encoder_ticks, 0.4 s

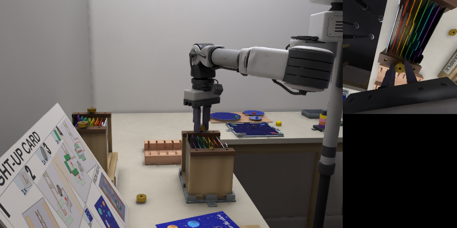R joints -84 96 83 136 81 90 -12, 560 87 163, 0 0 -100, 65 76 0, 24. Torso joints 655. Base. Camera 456 1110 454, 19 -95 -24, -98 -19 1
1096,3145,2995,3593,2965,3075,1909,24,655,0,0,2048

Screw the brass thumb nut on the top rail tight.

1102,3111,2981,3594,2981,3107,2493,0,655,0,0,2048
